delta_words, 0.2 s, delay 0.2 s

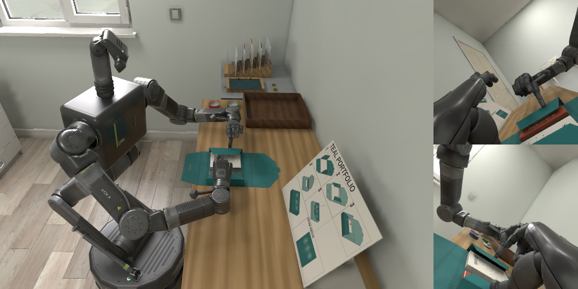R 17 835 940, 3 59 81, 2 -81 59, 40, tips 15 9 124, 15 84 125, 6 44 75, -10 40 66, -21 39 60. L 71 817 1068, -3 58 -82, 2 82 58, 96, tips 15 37 106, 21 -130 107, 4 -130 108, -12 -131 104, -30 -124 85. Base. Camera 907, 1 61 80, 100 -1 0

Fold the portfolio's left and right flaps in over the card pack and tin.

R right 1 down 2 away 4 tipaway 0 open 2t500498501i500501500m500500500r500500500l501500500 L down 2 near 11 tipaway 0t500499501i500501501m500500500l500499499 B500500500
